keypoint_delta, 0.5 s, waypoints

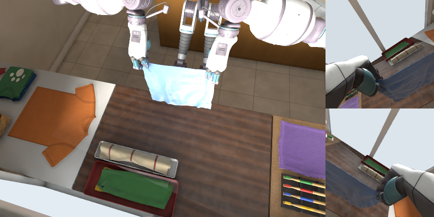R -118 670 546, 3 100 8, -26 9 -96, 0, tips 20 51 153, 30 62 155, 6 61 154. L 148 672 476, 2 100 8, 25 -8 97, 0, tips 19 -54 152, 32 -62 155, 6 -64 154. Base. Camera 1812, -6 89 45, 100 7 0

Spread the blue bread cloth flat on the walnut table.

R502506512502498515503500516t505529487i499480490m501490495 L506508512503498513504500514t507474488i496520491m501510495 B500500500
